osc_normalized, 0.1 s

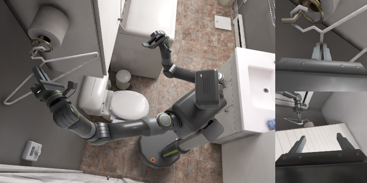R 481 43 1659, -8 73 68, -18 -68 71, 90. L 504 598 1837, 100 -2 2, 0 -48 -88, 7. Camera 44 569 2459, 27 -31 -91, -61 -78 9

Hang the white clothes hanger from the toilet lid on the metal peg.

[0.000, 0.000, 0.000, 0.000, 0.000, 0.000, -0.64, 0.001, -0.002, 0.000, 0.000, 0.000, 0.000, 0.40]
